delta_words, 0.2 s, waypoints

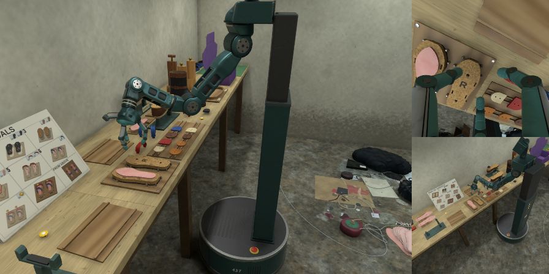R -324 567 1117, 0 100 0, 34 0 94, 76, tips 0 -47 153, 39 23 153, -40 23 153. Base. Camera 1465, 0 44 90, 100 0 0

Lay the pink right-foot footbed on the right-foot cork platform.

R left 14 up 1 away 64 cw 2 open 5t500499500i502501500m498501500 B500500500
